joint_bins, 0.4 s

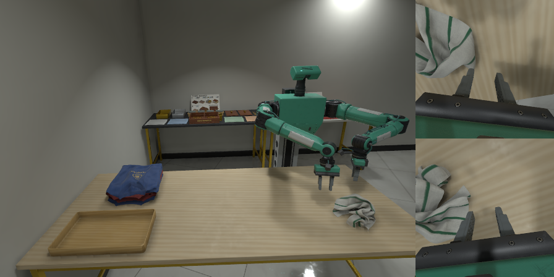R joints 96 14 -110 72 -86 69 69, 720 -45 132, 15 1 -99, -19 -98 -4, 39. L joints 86 37 -93 98 84 -84 -50, 611 164 132, 4 0 -100, -93 36 -3, 40. Torso joints 641. Base. Camera 1747 -588 797, -94 -6 -35, -5 100 -3

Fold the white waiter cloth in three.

111 94 132 75 128 126 62 91 121 131 127 100 132 133 50 92 128 128 128 128
